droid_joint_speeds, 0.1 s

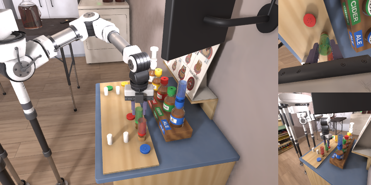R joints -52 104 95 113 80 80 31, 695 -33 96, 0 0 -100, 100 0 0, 33. Torso joints 615. Base. Camera 674 -652 606, 3 83 -56, 100 -3 1

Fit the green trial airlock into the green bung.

[-0.02, 0.06, -0.08, -0.01, -0.08, 0.05, 0.02, 0.74, 0.001, 0.000, 0.000, 0.00]
